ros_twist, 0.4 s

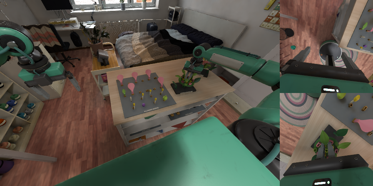R 505 -549 990, 0 1 -100, 76 65 0, 11. L 502 192 1143, 0 0 -100, 0 -100 0, 110. Base. Camera 136 -20 1449, 60 -24 -76, -36 -93 1

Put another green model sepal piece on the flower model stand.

right_twist: {linear: {x: -0.011, y: -0.020, z: -0.020}, angular: {x: 0.00, y: 0.00, z: 0.12}}
right_gripper: {position: 0.008}
left_twist: {linear: {x: 0.000, y: 0.000, z: 0.000}, angular: {x: 0.00, y: 0.00, z: 0.00}}
left_gripper: {position: 0.110}
cmd_vel: {linear: {x: 0.000, y: 0.000}, angular: {z: 0.000}}
